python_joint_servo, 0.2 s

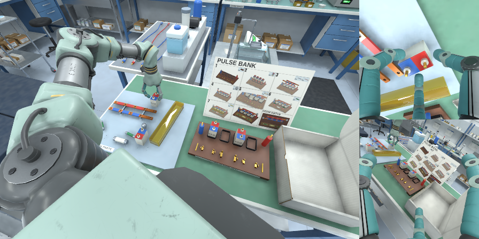R joints -12 32 58 140 -88 99 -143, 279 -275 332, 52 84 -12, 84 -53 -11, 142, tips 0 -82 147, 71 41 147, -71 41 147. L joints 94 63 -122 71 -99 76 2, 486 541 71, 0 0 -100, 94 33 0, 54, tips 0 35 146, 30 -17 147, -30 -18 147. Torso joints 451. Base. Head 39 51. Camera 84 48 630, 49 39 -78, 62 -78 0
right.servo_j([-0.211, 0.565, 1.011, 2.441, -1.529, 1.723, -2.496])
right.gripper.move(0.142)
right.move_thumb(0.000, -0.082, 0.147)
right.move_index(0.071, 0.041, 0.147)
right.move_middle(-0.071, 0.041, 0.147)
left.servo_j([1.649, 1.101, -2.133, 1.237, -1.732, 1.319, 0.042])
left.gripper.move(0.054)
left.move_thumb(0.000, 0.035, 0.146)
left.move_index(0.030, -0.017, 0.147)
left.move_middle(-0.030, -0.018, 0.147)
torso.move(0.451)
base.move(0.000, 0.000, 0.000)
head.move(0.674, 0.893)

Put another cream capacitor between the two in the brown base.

left.servo_j([1.633, 1.098, -2.129, 1.232, -1.727, 1.304, 0.046])
left.gripper.move(0.046)
left.move_thumb(0.000, 0.031, 0.146)
left.move_index(0.025, -0.014, 0.147)
left.move_middle(-0.026, -0.015, 0.147)
